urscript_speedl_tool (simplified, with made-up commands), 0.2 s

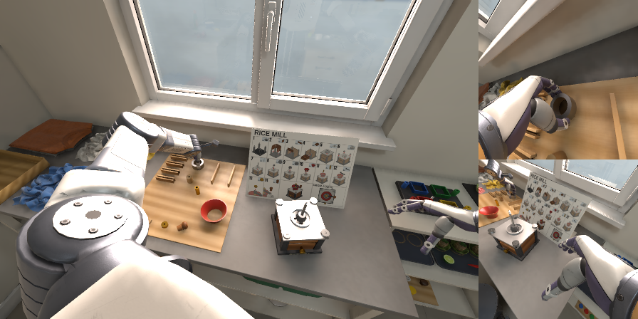R 469 532 277, -43 90 -8, -17 0 99, 96, tips 15 -12 123, 21 106 124, 4 106 125, -13 107 122, -28 104 102. L -208 715 727, 0 100 0, 29 0 -96, 52, tips 15 -12 124, 24 -80 125, 6 -80 126, -9 -40 59, -21 -40 53. Base. Camera 755, 0 69 72, 100 0 0

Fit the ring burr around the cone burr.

right: speedl(in_tool([0.000, 0.000, 0.000, 0.00, 0.00, 0.00]), a=5)
right: rq_move(0)
right: set_thumb([0.000, 0.000, 0.000])
right: set_index([0.000, 0.000, 0.000])
right: set_middle([0.000, 0.000, 0.000])
right: set_ring([0.000, 0.000, 0.000])
right: set_little([0.000, 0.000, 0.000])
left: speedl(in_tool([0.058, 0.091, -0.115, 0.00, 0.00, 0.00]), a=5)
left: rq_move(156)
left: set_thumb([0.000, 0.000, 0.000])
left: set_index([0.000, 0.000, 0.000])
left: set_middle([0.000, 0.000, 0.000])
left: set_ring([0.000, 0.000, 0.000])
left: set_little([-0.002, -0.006, -0.009])
set_base([0.000, 0.000, 0.00])
